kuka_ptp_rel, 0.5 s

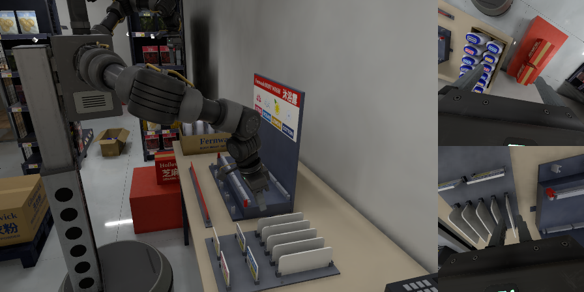R joints 73 81 -95 96 -53 -11 113, 444 -597 118, 27 -5 -96, 19 98 0, 24. L joints -39 142 51 103 -78 36 145, 494 343 449, 0 0 -100, 0 100 0, 110. Torso joints 791. Base. Camera 25 -1207 607, 39 84 -38, 90 -43 -1

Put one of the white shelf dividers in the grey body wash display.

R: PTP_REL {A1 0.52, A2 -6.68, A3 -3.32, A4 -11.64, A5 3.80, A6 3.31, A7 -2.29}
L: PTP_REL {A1 -0.03, A2 -0.11, A3 0.06, A4 0.26, A5 0.07, A6 -0.14, A7 0.22}
SET_torso({t1 1.1})
